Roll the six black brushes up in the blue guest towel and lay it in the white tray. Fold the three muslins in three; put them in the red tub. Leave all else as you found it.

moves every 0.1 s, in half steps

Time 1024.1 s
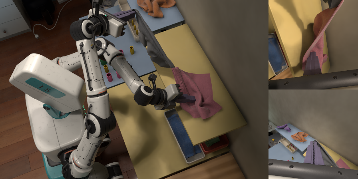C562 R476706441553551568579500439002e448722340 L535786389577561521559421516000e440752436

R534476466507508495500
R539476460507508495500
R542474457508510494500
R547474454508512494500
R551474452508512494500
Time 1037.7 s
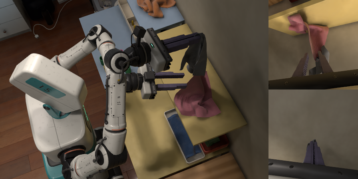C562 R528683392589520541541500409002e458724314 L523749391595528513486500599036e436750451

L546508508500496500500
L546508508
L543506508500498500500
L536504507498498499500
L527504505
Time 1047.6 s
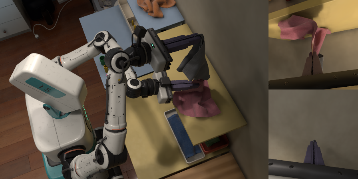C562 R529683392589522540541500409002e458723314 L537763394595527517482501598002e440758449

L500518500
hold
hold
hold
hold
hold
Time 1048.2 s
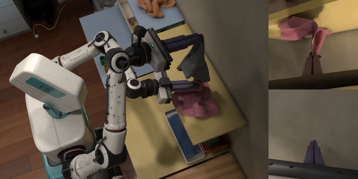C562 R529683392589522540541500409002e458723314 L537763394595526517483501598002e440758449

hold
hold
hold
hold
hold
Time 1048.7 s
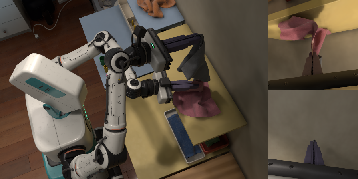C562 R528683392589522540541500409002e458723314 L537763394595526517482501598002e440758449

hold
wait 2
L501518498
L501520498
L502520501
L502522501
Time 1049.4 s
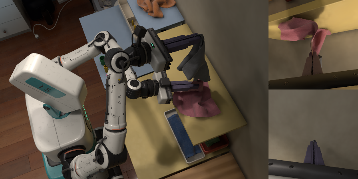C562 R529683392589522540541500409002e458723315 L537764394595526517483501598002e440759449

L502522501
L501522498
R498492499501500496500 L501522498
L501524498
hold
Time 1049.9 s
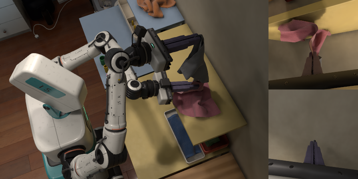C562 R528684392589523540541500409002e458723315 L537765394595526517482501598002e441760449

hold
hold
hold
hold
hold
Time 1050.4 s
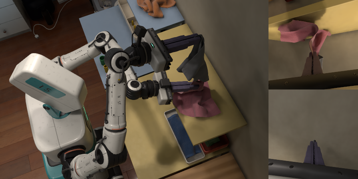C562 R528684392589523540541500409002e457723315 L537765394595526517482501598002e441760449

hold
hold
hold
hold
hold
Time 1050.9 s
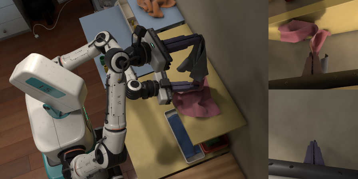C562 R528684392589523540541500409002e457723315 L537765394595526517482501598002e441760449

hold
hold
hold
hold
hold
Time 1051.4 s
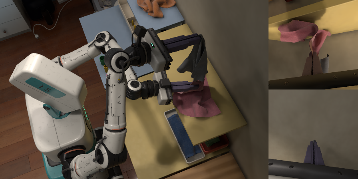C562 R528684392589523540541500409002e457723315 L537765394595526517482501598002e441760449

hold
hold
hold
hold
hold
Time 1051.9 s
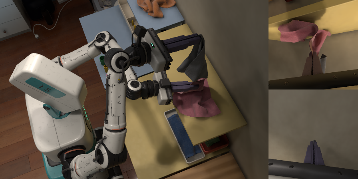C562 R528684392589523540541500409002e457723315 L537765394595526517482501598002e441760449

hold
hold
hold
hold
hold
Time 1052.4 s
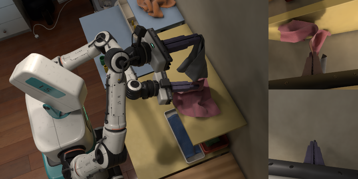C562 R528684392589523540541500409002e457723315 L537765394595526517482501598002e441760449

hold
hold
hold
hold
hold
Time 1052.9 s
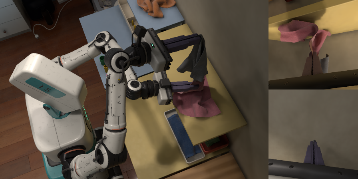C562 R528684392589523540541500409002e457723315 L537765394595526517482501598002e441760449

hold
hold
hold
L500522500
L500526500
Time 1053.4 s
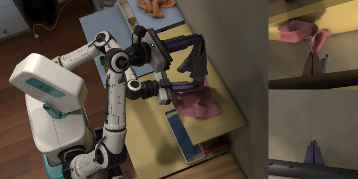C562 R528684392589523540541500409002e457723315 L537765394595526517482501598002e441760450

L503528500
L503528500
L501528498
L500528500
L502528501
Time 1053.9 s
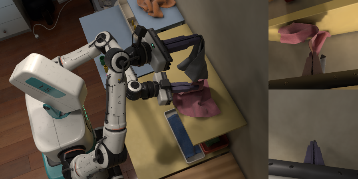C562 R528684392589524540541500409002e457723315 L537767394595525517483501598002e441760450

L503530500
L501532498
L501532498
hold
hold
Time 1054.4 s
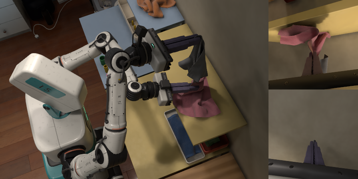C562 R529684392588524540541500409002e458723315 L537768394595525517483501598002e441761450

hold
hold
hold
hold
hold
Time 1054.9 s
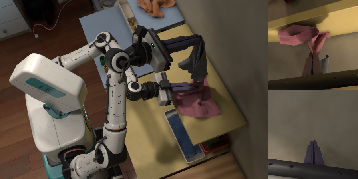C562 R529685392588524540541500409002e458723315 L537768394595525517483501598002e441761450

hold
hold
hold
hold
hold
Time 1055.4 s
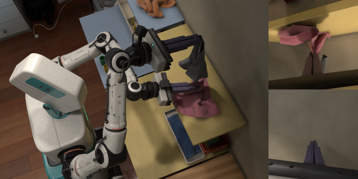C562 R529685392588524540541500409002e458723315 L537768394595525517483501598002e441761450

hold
hold
hold
hold
hold
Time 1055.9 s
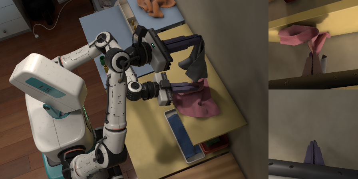C562 R529685392588524540541500409002e458723315 L537768394595525517482501598002e441761450

hold
hold
hold
hold
hold
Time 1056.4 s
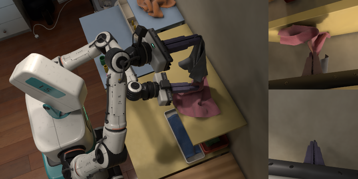C562 R529685392588524540541500409002e458723315 L537768394595525517482501598002e441761450

hold
hold
hold
L501516498
L501506498
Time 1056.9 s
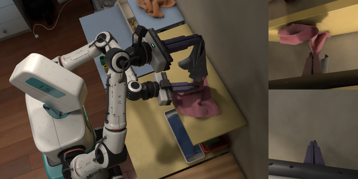C562 R529684392588524540541500409002e458723315 L538767394595526517482501598002e441761450

L500498500
L500490500
L500484500
L500476497
R502498501 L500470497
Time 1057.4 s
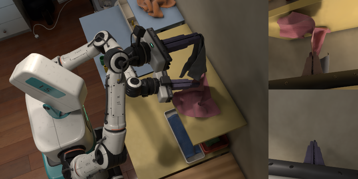C562 R528682392589521541541500409002e457723314 L537760394595527517482500598002e440758449

L497466497
L497464497
L497462497
L493462496501502498500
L490462497
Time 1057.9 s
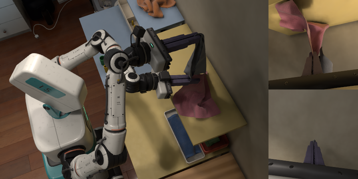C562 R528682392589520541541500409002e457723314 L536751393595527516483500599002e439753446

L487464494500500494500
L484468491499500492500
L481472489502500488500
L479474490503500490500
L482478490502500491500
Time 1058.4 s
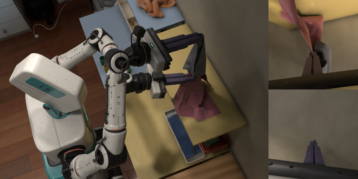C562 R528682392589520541541500409002e458723314 L531743391597520516483500599002e437750446

L487482491
L491490495500500497500
hold
hold
hold
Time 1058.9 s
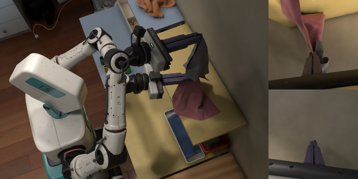C562 R528683392589520540541500409002e458723314 L530741390597518516483501599002e436749446

hold
hold
hold
hold
hold
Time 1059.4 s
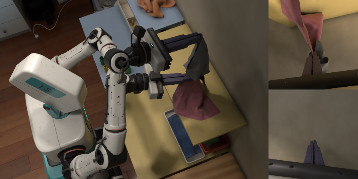C562 R528683392589520540541500409002e458723314 L530741390597518516483501599002e436749446

hold
hold
hold
hold
hold
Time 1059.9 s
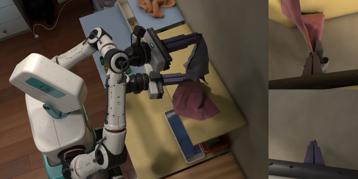C562 R528683392589520540541500409002e458723314 L530741390597518516483501599002e436749446

hold
hold
hold
hold
hold
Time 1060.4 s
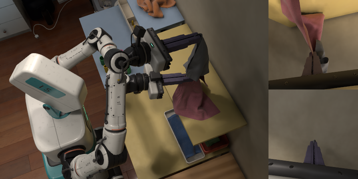C562 R528683392589520540541500409002e458723314 L530741390597518516483501599002e436749446

hold
hold
hold
L500500500500500500524
hold
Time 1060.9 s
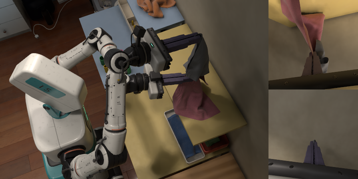C562 R528683392589520540541500409002e458723314 L530741390597518516483501599002e436749446

hold
hold
hold
hold
L497500500
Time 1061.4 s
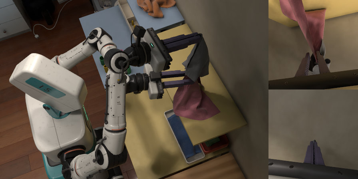C562 R528683392589520540541500409002e458723314 L530741390597518516483501599026e436749446

L484502497
L470506495500500503503
L461508496502502504500
L457510498502504504500e487490518
L456514499502504504500
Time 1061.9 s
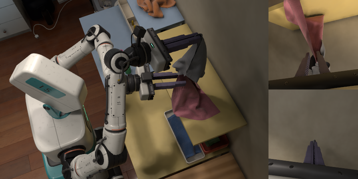C562 R529683392589521540541500409002e458724314 L520743389597520515485499599029e435747449

L456516499502504507504
L456516502504506508500
L456520502504506508500
L456526505505508510500
L457532508505510512500
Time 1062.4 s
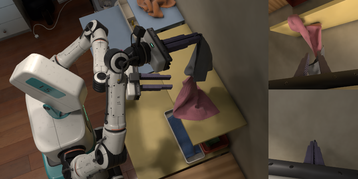C562 R528683392589520541541500409002e457724314 L508749390596527509492495600030e432747455

L454538511507512514500
L453544510511516515503
L454550511513518516500
L454554514513520519500
L453560518514520520500
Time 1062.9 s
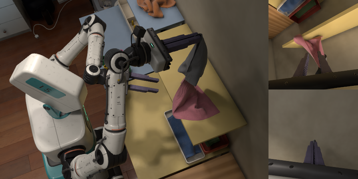C562 R528683392589520541541500409002e457724314 L495762393591540497510484598033e429751467

L453562521513522519500
L458562522511524518500
R498500499 L462562526511524518500
R491500492499500502500 L467562530508522515500
R483502483498500506500 L467560532507522514503
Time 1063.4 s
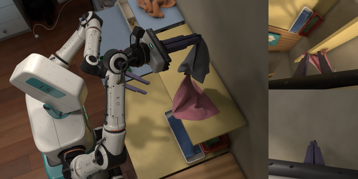C562 R527683391589522540541500409002e457724314 L484779400582554483534478591033e422762482

R478502479496500507500 L467560535504524514500e451552564
R475504476496500507500 L469562537504526514500e444554560
R473508477496500507500 L469564537505526512500e438556558
R472508474496500507500 L468562538504526511500e432554550
R471510470498500509500 L468562541502524513500
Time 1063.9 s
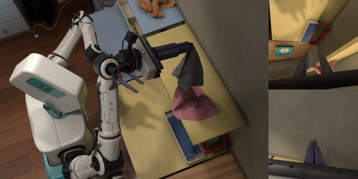C562 R520684384587529540542500409002e455722309 L476796410569564466557480580036e406777498

R466512469497500510500 L469562542502524513500
R468514467494500510500 L471560541501526511500
R465514467494500510500 L471558541501524508500
R463516466495502512500e484496479 L472558542501522508500
R463520463495502512500e484498476 L472556542499520510500
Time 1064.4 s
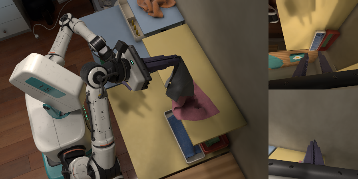C562 R512688376584538538541500409002e453721303 L468811421556569454573485566036e385789506

R461522462495500512500 L475552542498518509500
R461526462495500512500 L475550542499518507500
R461530462495500512500 L476548540499516507500
R461536462495500512500 L478546539498514506500
R464538465494500513500 L478544539498514506500
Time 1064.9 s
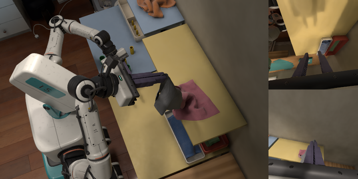C562 R501696365580547536541500409002e451723295 L462824432543571444584492554036e370792507

R470538467492500512500 L479542537499512504500
R476540472494500513500 L480540536499512504500
R481540473495500512500e499510476 L480538536499510504500
R485542477495500512500e501510477 L481536534499510504500
R487542478494500513500e504512480 L483532530497508503500
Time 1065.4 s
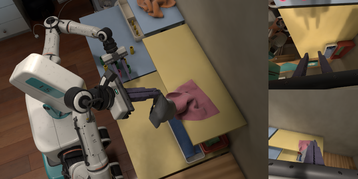C562 R494708357574559533541500409002e452726288 L455835442533571438590497544036e362793506

R491544482494500513500 L484530528497508503500
R493544484495500512500 L485528527499508504500
R493542484494500510500 L486526525499506504500
R495542485494500510500 L488522521497504503500
R495540488497500510500 L494512513
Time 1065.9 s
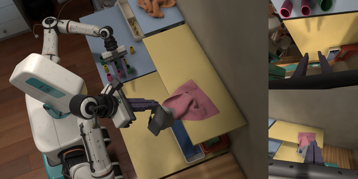C562 R492719352568567530541499409002e454730284 L452842449528570435592500539036e359793506

R499536489497500510500 L498504506
R501532490496500507500
R501528493496500507500
R500518497
hold
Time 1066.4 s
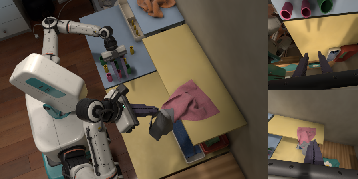C562 R492726351563572528541500409002e457733281 L452842449528571435592500539036e359793506

hold
hold
hold
hold
hold
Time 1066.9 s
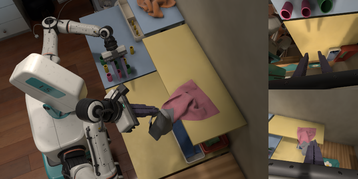C562 R492726351563572528541500409002e457733281 L452842449528571435592500539036e359793506

hold
hold
hold
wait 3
R500498500
R503484503502500494500
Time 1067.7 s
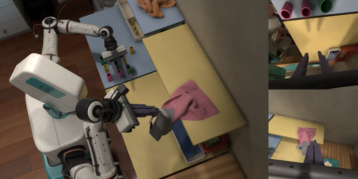C562 R492726351563572528541500409002e457733281 L452842449528571435592500539036e359793506

R505466507505500491500
R507452511505500488500e485484508
R511446512507500485500
R511438512507500482500
R511434512508500481500
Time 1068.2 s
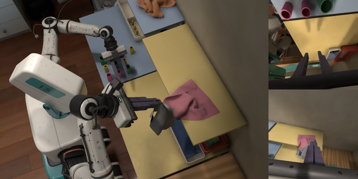C562 R495713353571563532541500409002e454729284 L452842449528571435592500539036e359793506

R508428512510500479500
R507422511511500478500
R507418511511500478500e478480513
R504418511509500477500
R501416508511500475500
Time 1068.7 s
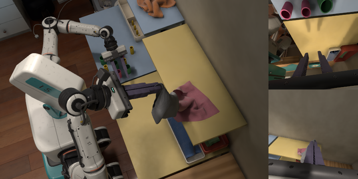C562 R496694356580547537541500409002e449724289 L452842449528571435592500539036e359793506

R499414507511500475500
R499416507511500475500
R498420506511500475500
R496424505512500476500
R495428503511500478500
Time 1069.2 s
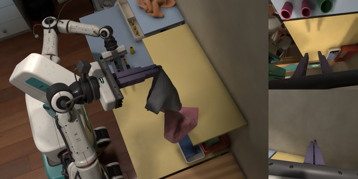C562 R496670358589522541541500409002e445720293 L452842449528571435592500539036e359793506

R495434503508500481500
R496440502507500482500e502494520
R494448500507500482500e507498519
R496462499506502487500e504500511
R494494498503502497500
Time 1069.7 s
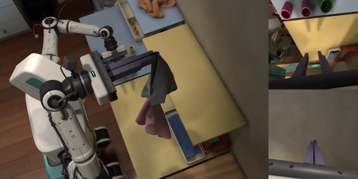C562 R494655358591505541541500409002e444718298 L452842449528571435592500539036e359793506

R492526494496500507500
R493546489494500513500
R492554488493500518500
R489560488492500519500
R488566490492500519500
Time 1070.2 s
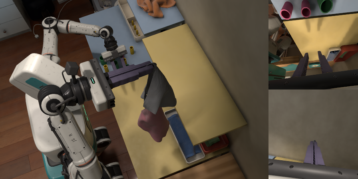C562 R492666356590517541541500409002e446720295 L452842449528571435592500539036e359793506

R492572488490500521500
R495576488489500522500e507512480
R495578488489500525500e502512476
R495580488489500525500e508514478
R498582490489500525500e517518483
